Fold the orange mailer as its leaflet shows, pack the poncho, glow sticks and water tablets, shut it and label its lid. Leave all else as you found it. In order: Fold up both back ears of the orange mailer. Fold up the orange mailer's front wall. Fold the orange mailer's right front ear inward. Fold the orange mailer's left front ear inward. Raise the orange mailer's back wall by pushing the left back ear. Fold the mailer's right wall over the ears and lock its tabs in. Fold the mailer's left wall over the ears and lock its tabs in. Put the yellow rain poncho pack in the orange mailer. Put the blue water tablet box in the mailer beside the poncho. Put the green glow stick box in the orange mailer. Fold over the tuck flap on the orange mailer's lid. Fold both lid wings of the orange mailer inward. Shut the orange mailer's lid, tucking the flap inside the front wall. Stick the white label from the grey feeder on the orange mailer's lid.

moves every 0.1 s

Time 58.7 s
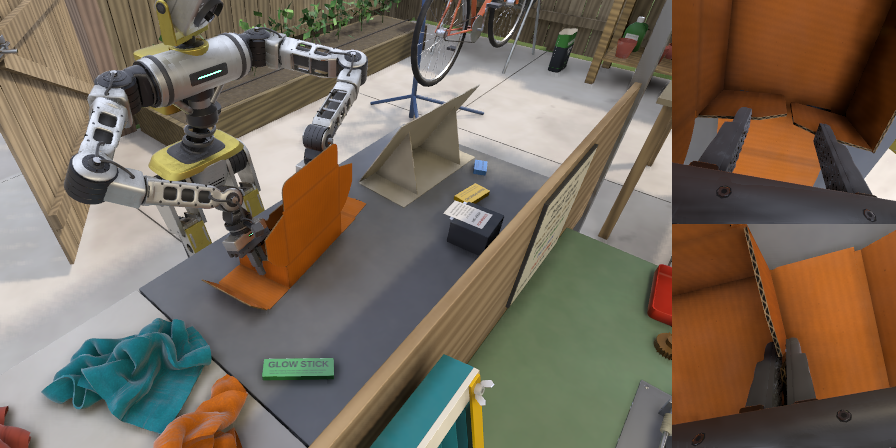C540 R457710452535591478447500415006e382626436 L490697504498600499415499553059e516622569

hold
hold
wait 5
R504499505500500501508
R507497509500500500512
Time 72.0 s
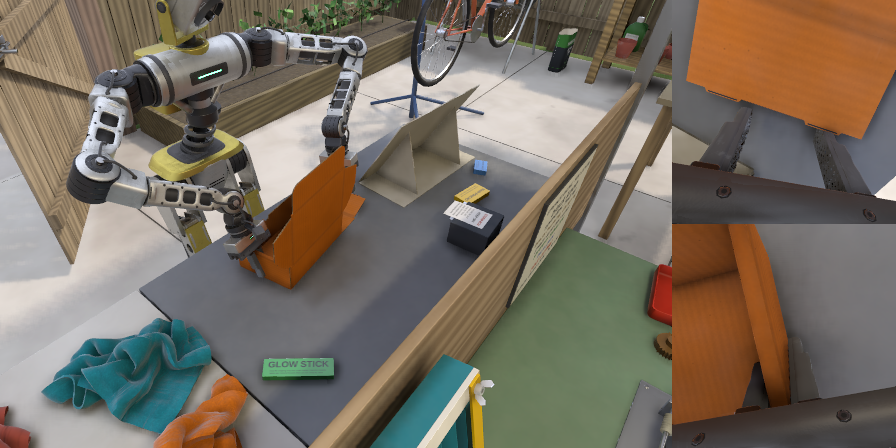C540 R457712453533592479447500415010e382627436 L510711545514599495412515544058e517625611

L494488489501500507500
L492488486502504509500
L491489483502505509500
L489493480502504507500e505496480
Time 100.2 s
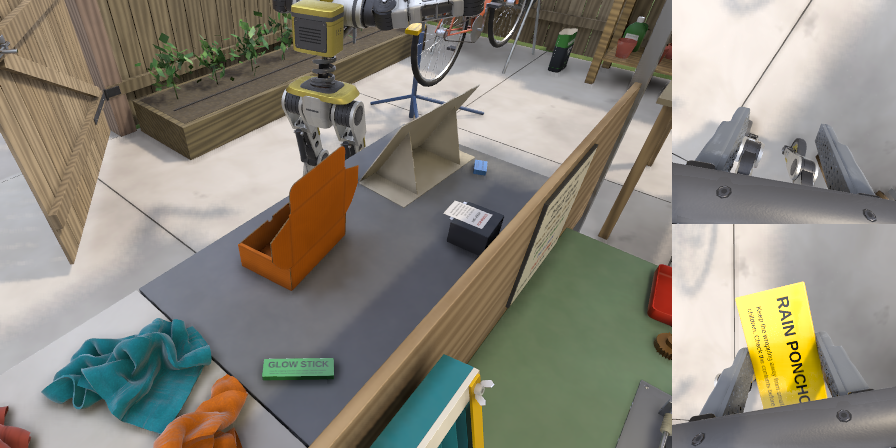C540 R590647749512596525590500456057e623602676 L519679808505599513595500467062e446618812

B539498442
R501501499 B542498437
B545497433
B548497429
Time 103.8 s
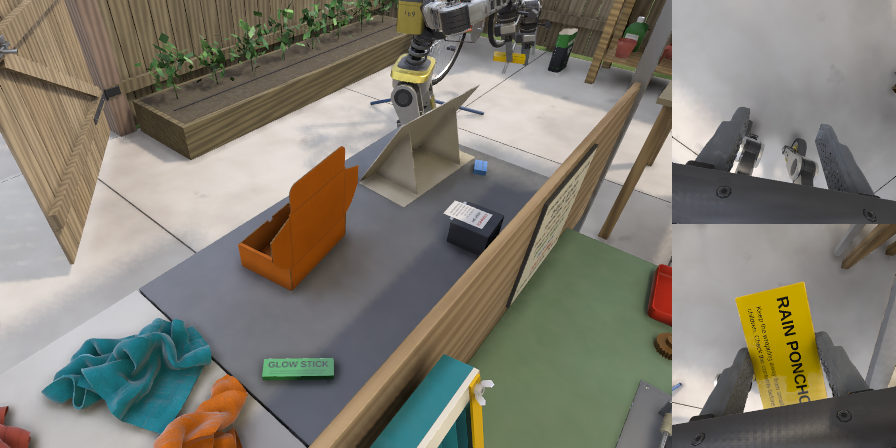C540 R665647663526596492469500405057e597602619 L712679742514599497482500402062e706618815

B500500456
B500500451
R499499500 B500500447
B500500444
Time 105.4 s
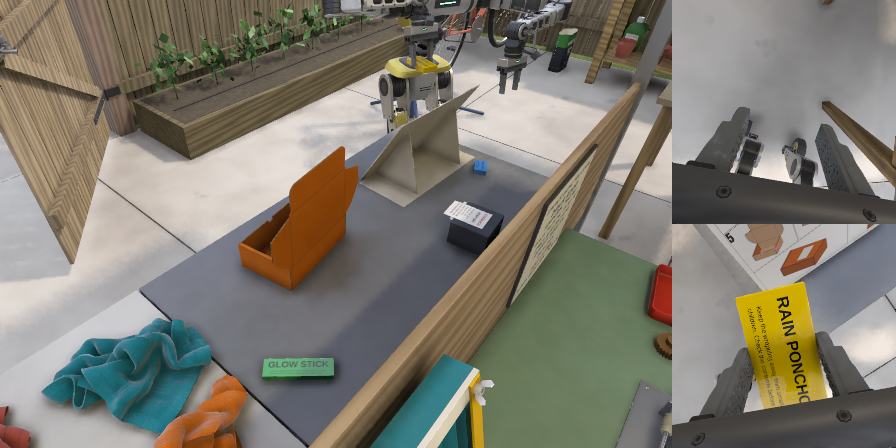C540 R578647647511596475408500461057e503602666 L669680661507599488413500450062e721618718

B500500415
R500500500 B500500415
B500500415
B500500415
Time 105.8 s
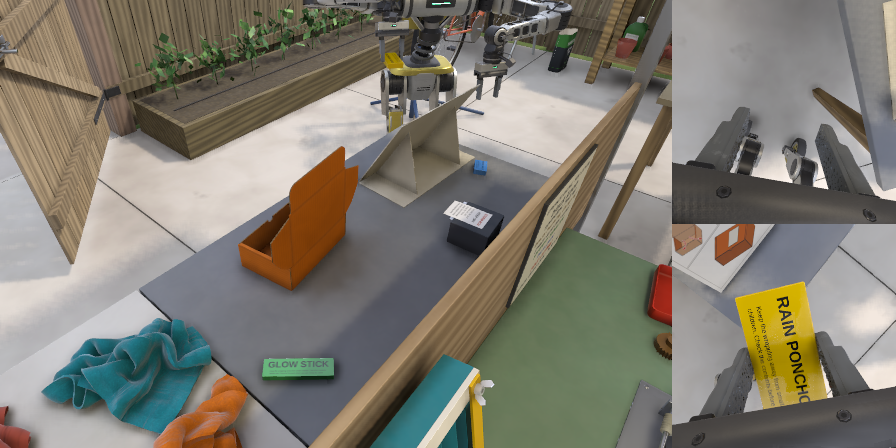C540 R555647655505596473401500483057e485602695 L647680649504599487404500471062e709618688

B500500416
B500500417
B500500418
B500500420
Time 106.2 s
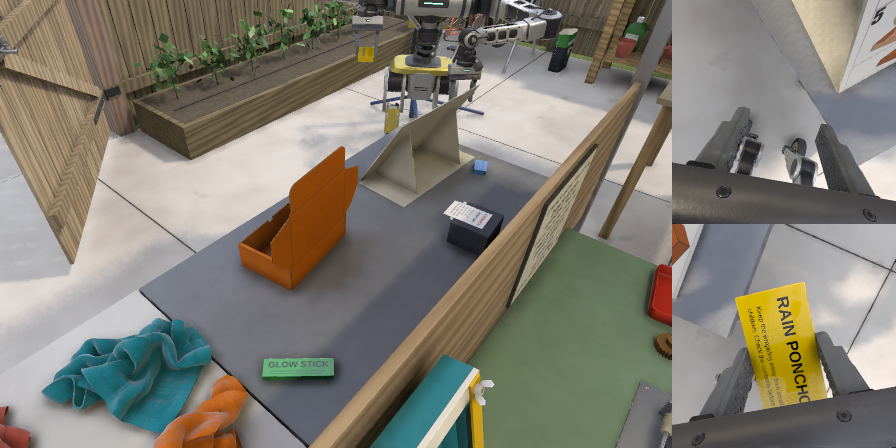C540 R530647673497596472401500512057e475602727 L616680641500599486400500499062e690618663

B500500422
B500500425
B500500427
B500500430
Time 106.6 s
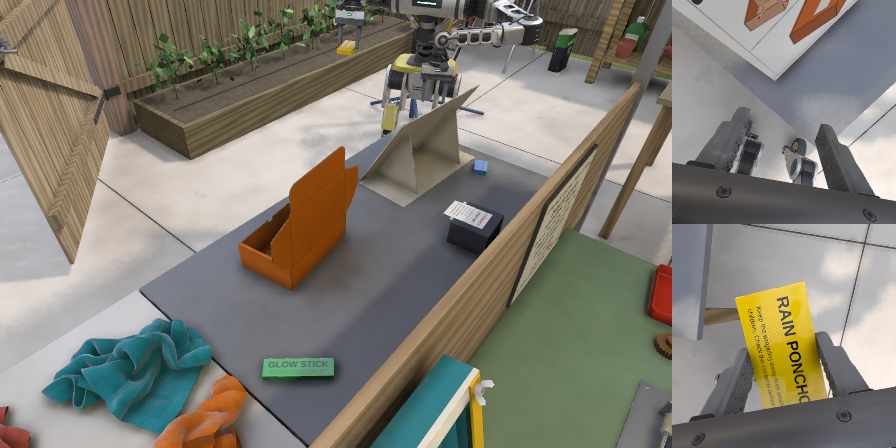C540 R515647691491596474406500534057e473602757 L591680640497599486403500522062e668618645

B500500433
B500500436
B500500439
B500500443
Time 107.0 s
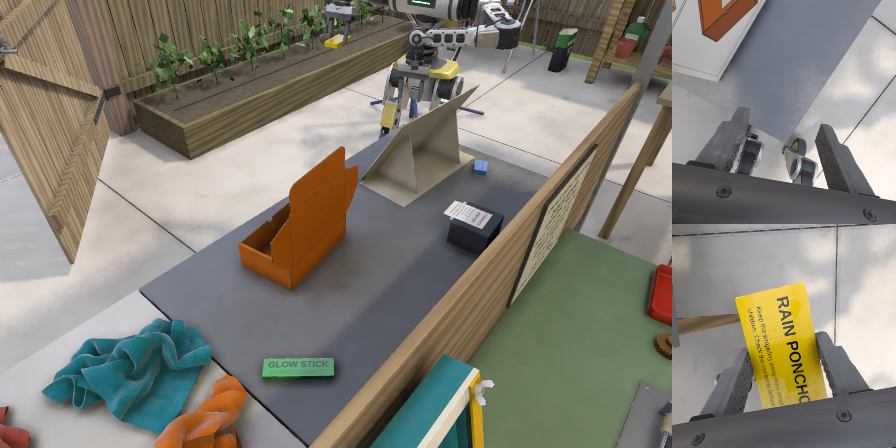C540 R505647710486596476415500552057e478602783 L570680645494599487409500541062e646618635

B500500448
R500500499 B500500452
B500500456
L501500500 B500500460
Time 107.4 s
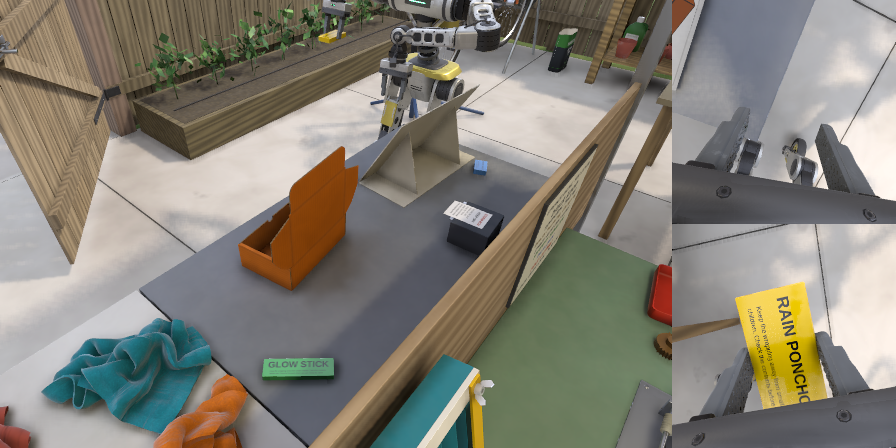C540 R500647724483596478423500564057e484602801 L556680651492599488415500553062e628618630

B500500465
B500500470
B500500475
B500500480
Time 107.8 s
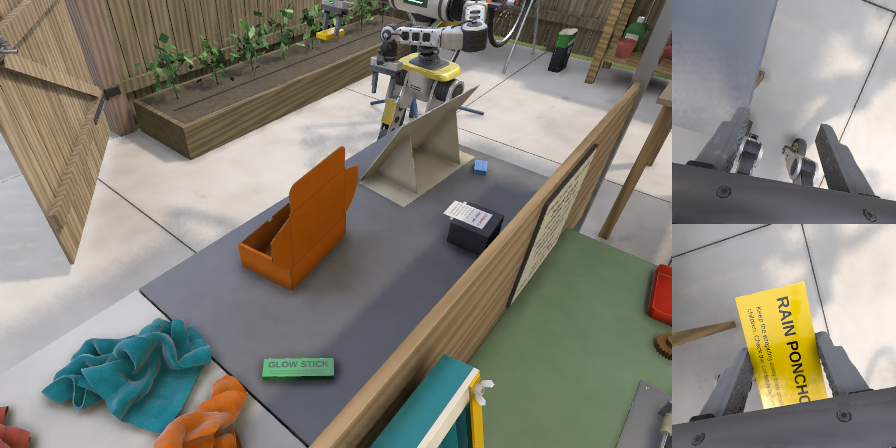C540 R499647733481596480429500570057e490602812 L547680655491599489421500561062e617618628

B500500485
R501500499 L501500499 B500500489
hold
hold
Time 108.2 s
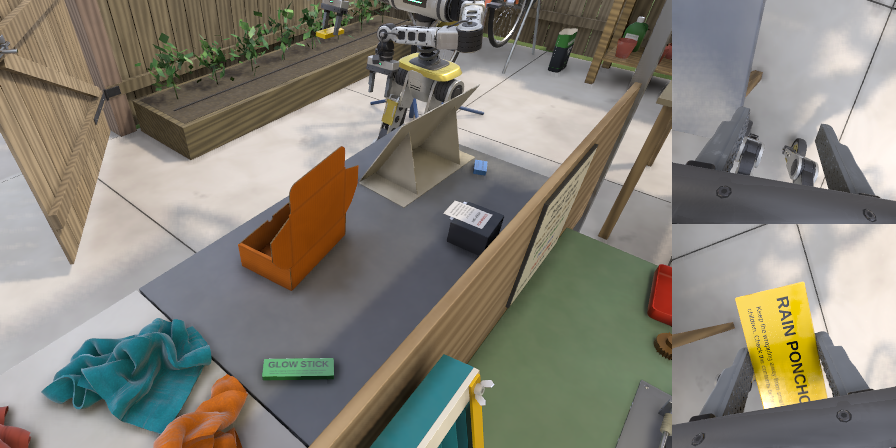C540 R498647736480596481431500572057e492602816 L545680656491599489422500563062e613618627

L502499497500499500500
L513492485502495500500
L524484472503491501500
L528477465504490501500
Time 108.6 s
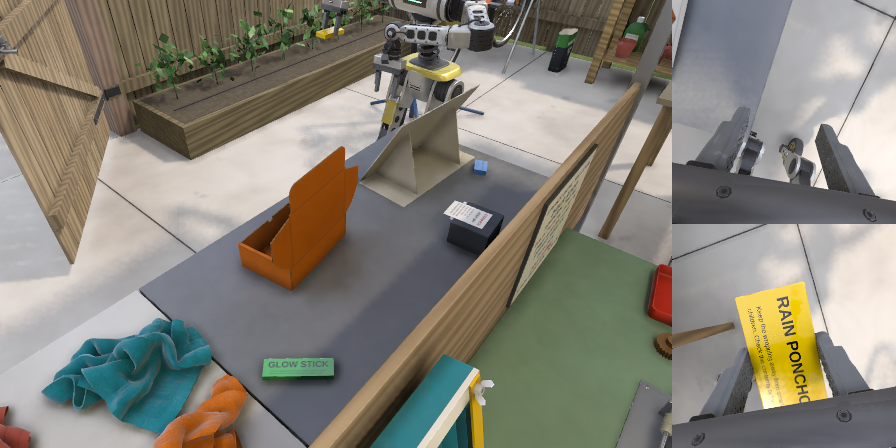C540 R498647736480596481431500572057e492602816 L552675648491599491417497555062e621617626

L526474464504491500503
L522472464503492500500
L520471464503493500500
L520471463503493500500e525488503
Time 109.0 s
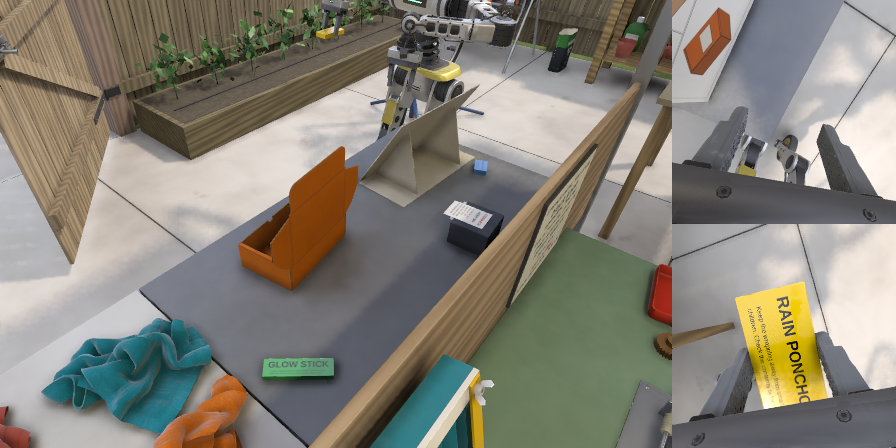C540 R498647736480596481431500572057e492602816 L562662632491600496411494545065e637613625

L521472463503492500503
L521472462504492500500
R500499500 L521473462504492500500
L521476461503491500500
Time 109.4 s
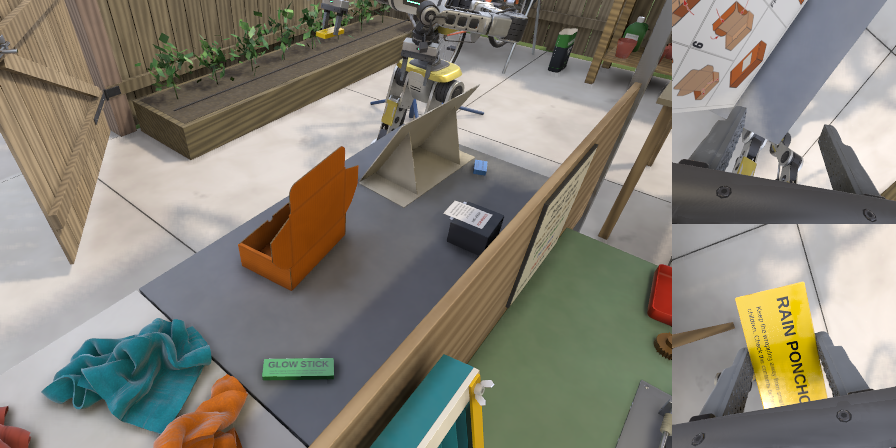C540 R498647736480596481431500572057e492603816 L571650615491600501406491533068e645609627

L521477460503490499504
L522478460504490499500
L523481460504489500500e502491501
L525484459504487500500
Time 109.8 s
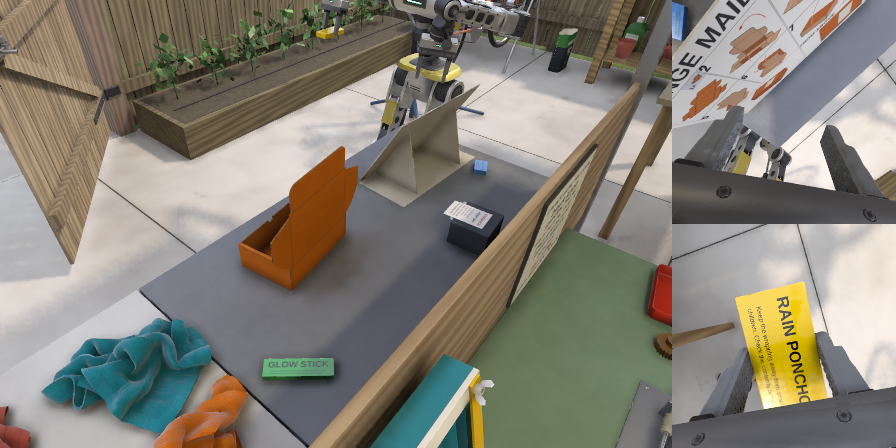C540 R498647736480596481431500572057e492602816 L581641597491599506402490516072e647607627

L527486459504486500504
L528492460504484499500
L529496460504482499503
L532503462504479500500
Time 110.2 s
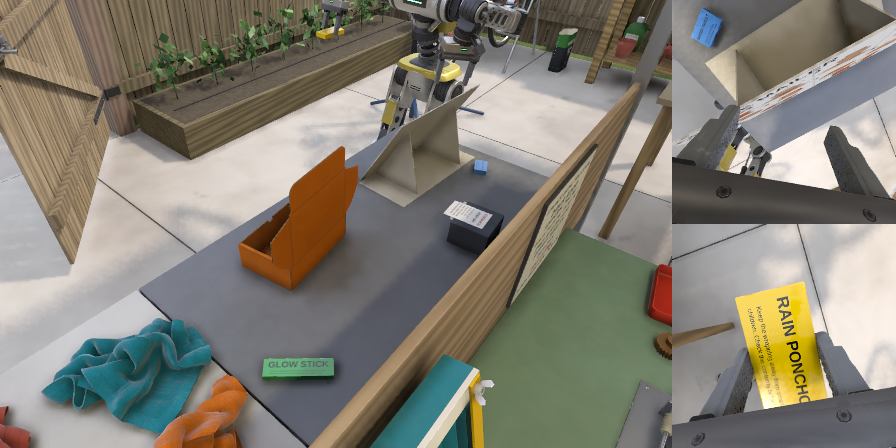C540 R498647736480596481431500572057e492602816 L593638580489599511401490490079e644605627

L534511466505477500503
L536520472505475501500
L536527478505474501500
L535533486505474500500
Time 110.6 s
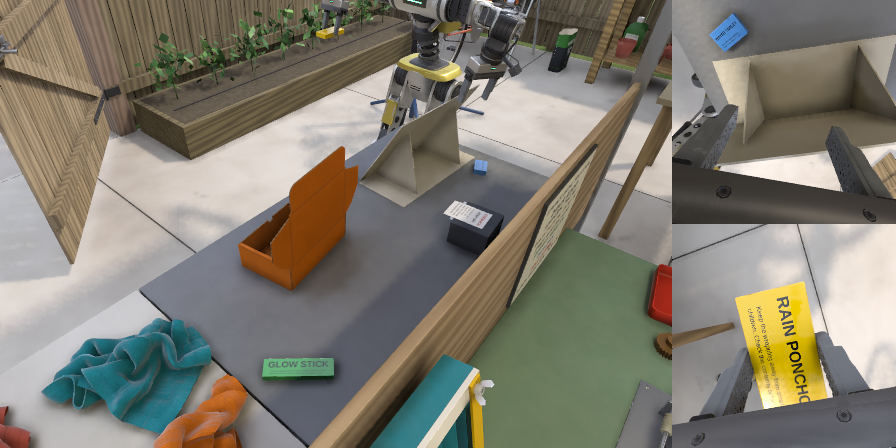C540 R498647736480596481431500572057e492602816 L609647568483598514412491453082e643607626

L533538493504475500500
L531540499504476501500e532514509
L529541504504478502500
L527542509504479502500
